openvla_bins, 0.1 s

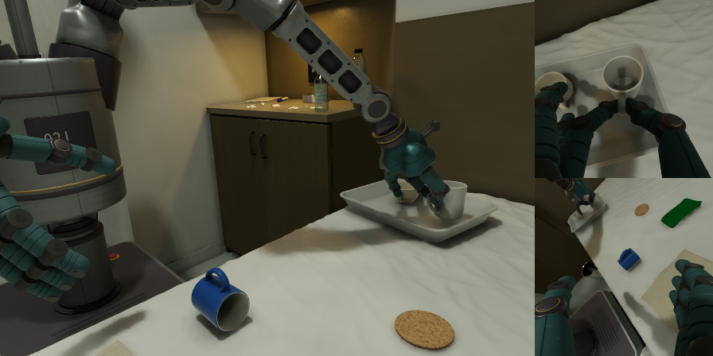R -290 52 570, 71 49 51, 8 65 -75, 202, tips 0 -119 232, 37 116 235, 0 116 235, -37 116 235. L 467 53 1031, 61 67 41, 29 30 -91, 0, tips 0 10 230, 37 -124 232, 0 -6 232, -37 -124 232. Camera 952, -7 -96 -29

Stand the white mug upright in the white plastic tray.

128 128 128 128 128 128 255 128 128 128 128 128 128 128 128 128 128 128 128 128 132 129 128 128 128 0 128 128 128 128 128 128 128 128 128 128 128 128
